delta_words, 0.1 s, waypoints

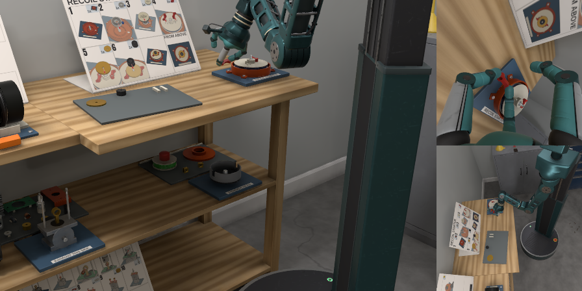R 23 470 1802, -29 75 59, 40 -46 79, 51, tips 0 -26 152, 43 25 152, -23 13 153. Base. Camera 555, 1 40 92, 100 -2 0

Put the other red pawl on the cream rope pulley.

R right 12 down 2 away 5 tipnear 7 cw 10 tipleft 4 close 15t500505498i500500500m506497498 B500500500
